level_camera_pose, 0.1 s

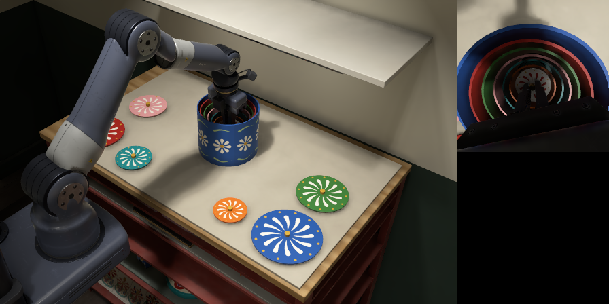R 4 935 1268, 7 99 8, 74 1 -68, 12. Base. Camera 1038, 0 64 77, 100 0 0
R501734567507599508574501432012 B500500500

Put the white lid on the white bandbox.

R501734567507599508574501432027
